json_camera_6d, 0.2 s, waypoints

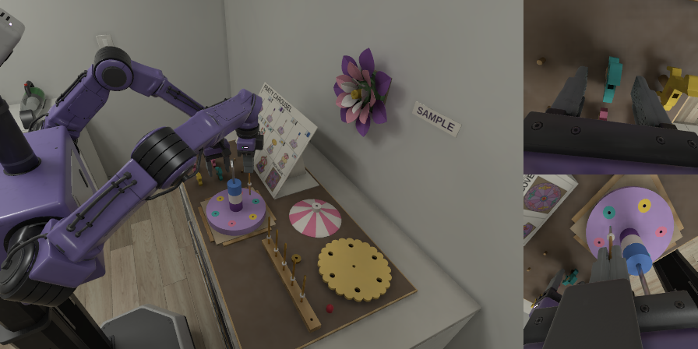R -40 -22 932, 0 78 62, -11 62 -78, 5. L -166 -17 1144, 1 78 63, -92 25 -29, 57. Camera 755, -1 -78 -63
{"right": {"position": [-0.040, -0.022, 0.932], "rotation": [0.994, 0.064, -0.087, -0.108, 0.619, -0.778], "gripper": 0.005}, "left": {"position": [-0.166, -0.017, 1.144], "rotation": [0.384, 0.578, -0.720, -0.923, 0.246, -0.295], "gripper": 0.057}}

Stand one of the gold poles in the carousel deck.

{"right": {"position": [-0.072, -0.032, 0.969], "rotation": [0.994, 0.063, -0.085, -0.106, 0.624, -0.774], "gripper": 0.000}, "left": {"position": [-0.166, -0.016, 1.145], "rotation": [0.384, 0.578, -0.720, -0.923, 0.246, -0.295], "gripper": 0.057}}
